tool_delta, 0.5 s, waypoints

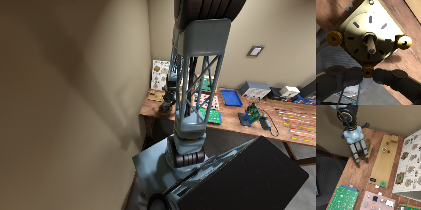R 95 712 525, 0 100 0, 84 0 55, 12, tips 0 -19 158, 30 95 176, 0 16 161, -30 99 175. Base. Camera 835, 0 80 60, 100 0 0

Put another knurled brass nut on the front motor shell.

R500500500500500501507t500498500i500517491m500504500r500513492 B500500499
